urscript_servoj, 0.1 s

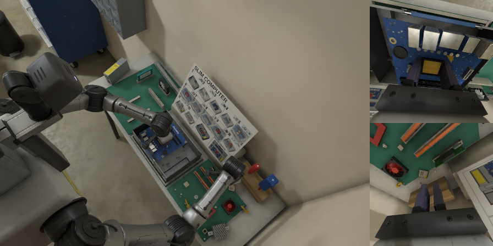R joints 35 26 -18 75 27 -97 37, 605 -370 119, 13 -7 -99, 49 87 0, 12. L joints 52 9 -70 87 51 -98 62, 482 -30 128, 0 -1 -100, 11 99 -1, 43. Torso joints 465. Base. Camera 192 -389 1254, 34 28 -90, 75 -66 8
servoj([0.6158, 0.4554, -0.3057, 1.3142, 0.4675, -1.6922, 0.6450]) # right
rq_move(222) # right
servoj([0.9008, 0.1573, -1.2228, 1.5209, 0.8965, -1.7119, 1.0858]) # left
rq_move(138) # left
set_torso([0.465])
set_base([0.000, 0.000, 0.0000])

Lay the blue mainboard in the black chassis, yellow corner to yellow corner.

servoj([0.6164, 0.4547, -0.3057, 1.3131, 0.4676, -1.6914, 0.6449]) # right
servoj([0.8667, 0.1413, -1.2431, 1.4658, 0.8544, -1.6572, 1.0816]) # left
rq_move(164) # left
set_base([0.000, 0.000, -0.0004])
